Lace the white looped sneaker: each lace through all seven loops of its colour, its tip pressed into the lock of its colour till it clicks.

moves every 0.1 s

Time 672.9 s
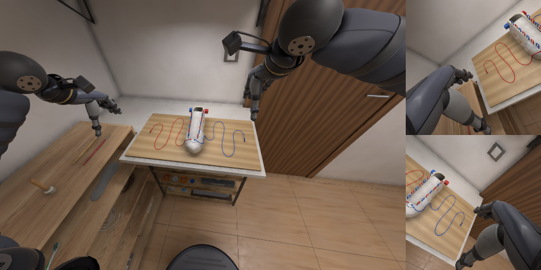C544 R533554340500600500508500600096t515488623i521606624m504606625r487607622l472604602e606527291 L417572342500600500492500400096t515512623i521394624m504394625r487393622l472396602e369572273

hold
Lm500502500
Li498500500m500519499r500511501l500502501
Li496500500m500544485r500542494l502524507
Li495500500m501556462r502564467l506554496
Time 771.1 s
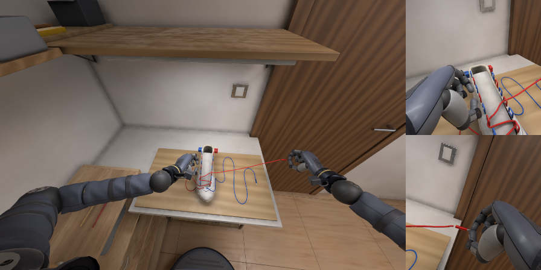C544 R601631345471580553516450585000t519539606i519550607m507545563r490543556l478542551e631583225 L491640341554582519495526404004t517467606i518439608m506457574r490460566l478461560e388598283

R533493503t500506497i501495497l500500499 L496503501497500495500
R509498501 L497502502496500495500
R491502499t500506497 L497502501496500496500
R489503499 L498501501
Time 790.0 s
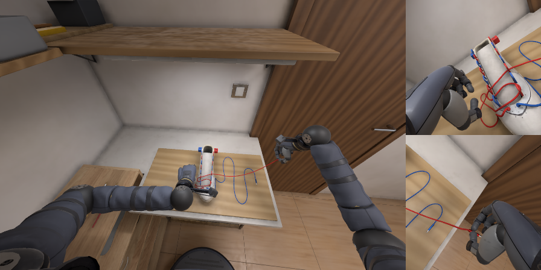C544 R587632344499597475500525597000t517537606i519553608m506545563r490543556l478542551e608608261 L486649331502596528500528404005t517467606i518439608m507456574r490459565l478461559e404607289

R507498501 L496494499499500498500
R512497501 L495493501498501495500
R516496501 L494493504497502490500e480488496
R518495502 L493495507496502486500e475485493
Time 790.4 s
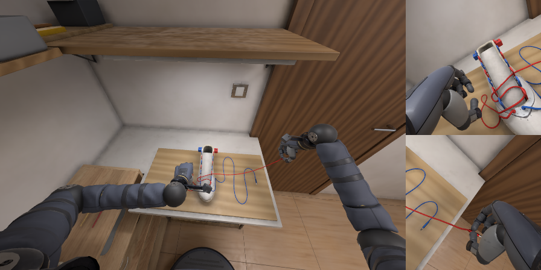C544 R593630344499597475500525597000t517537606i519553608m506545563r490543556l478542551e609607261 L484646332513596524501524403005t517467606i518439608m507456574r490460566l478461559e398604288

R519495502 L493496508495502483500e474485489
R518495501 L494497508495502481500e474485487
R519495501 L494497508495502481500
R516496501 L494497509495503482500
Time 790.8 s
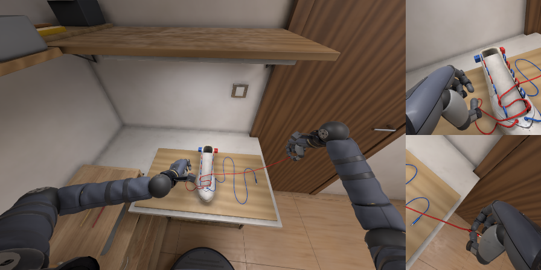C544 R601628345499597475500525597000t517537606i519553608m506545563r490543556l478542551e612604261 L483645335538591516504516401005t517467606i518439608m507456574r490460566l478461559e388598283

R511499500501501500500 L495498509495503482500
R503506494502503499500 L496499509495502482500
R494515486503506499500 L498501508495502481500
R486523478504509499500 L501502508495503481500
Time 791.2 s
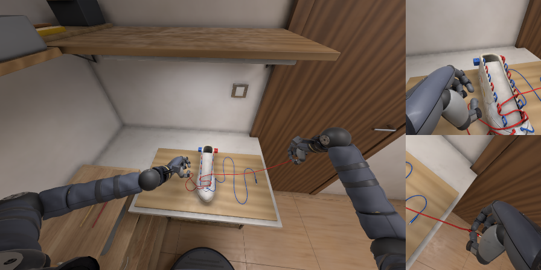C544 R601633341499598478507522597000t517537606i519553608m506545563r490543556l478542551e613606256 L482644339562578508503507400005t517467606i518439608m507456574r490460566l478461559e381594278

R482528473505511498500 L502503508495503482500
R481531471506512498500 L503503508495502482500
R481532472506512498500 L502504507495502482500
R481530473505511499500 L502503506495502485500
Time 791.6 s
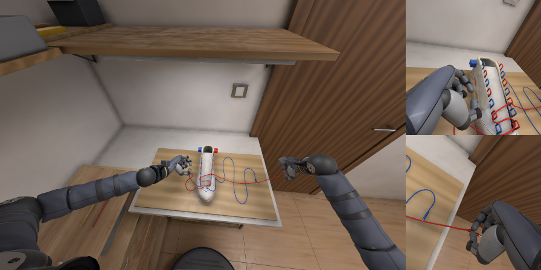C544 R593646330498599487524513596000t517537606i519553608m506545563r490543556l478542551e610614240 L484645342580560500501499400005t517467606i518439608m507456574r490460566l478461559e381595275

R481528475504510499500 L501502505497501489500
R481526477504509499500 L501501503498501494500
R481524479504509498500
R481522480504508498500 L500499500500500499500
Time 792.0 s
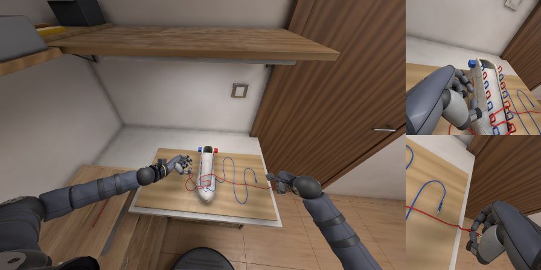C544 R585656320499600493537507593000t517537606i519553608m506545563r490543556l478542551e603620226 L484645343585553497499497400005t517467606i518439608m507456574r490460566l478461559e381596276

R480522481504508499500
R481522481504508499500
R482522482503507499500
R486519486502506499500
